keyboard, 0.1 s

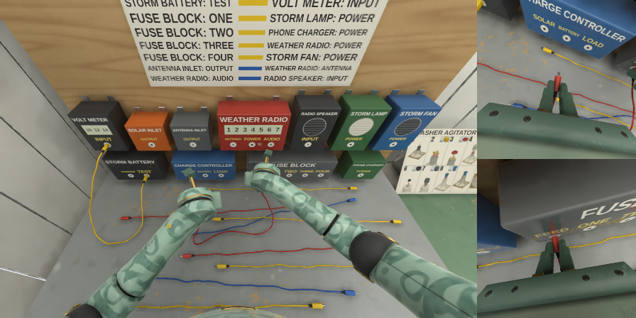R 78 600 445, 1 81 59, 100 0 -1, 12. L -115 552 324, -11 82 57, 98 1 18, 11. Base. Head 0 47. Camera 1477, 0 74 68, 100 0 0

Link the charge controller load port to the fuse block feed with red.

R> w2 x11 L> x11
